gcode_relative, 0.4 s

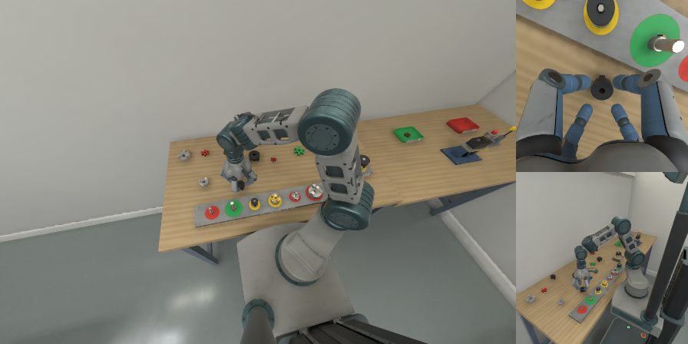R 396 144 52, 0 0 -100, 37 93 0, 52, tips 0 -36 157, 35 0 157, 0 35 157, -36 0 158. Base. Head -12 56. Camera 10 148 686, 54 -12 -83, -21 -98 0

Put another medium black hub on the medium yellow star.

G91 G1 X0.3 Y0.3 Z-18.9 A0.0 B0.0 C0.0 S51.5
